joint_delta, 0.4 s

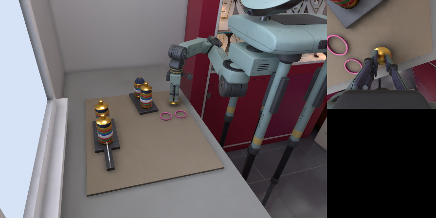R joints 102 99 -67 141 -67 97 -115, 471 -135 53, 0 0 -100, -37 -93 0, 18. Torso joints 614. Base. Camera 811 860 691, -23 -79 -56, -97 25 4

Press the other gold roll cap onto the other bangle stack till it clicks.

R458580523357554518427490 T501 B500500500
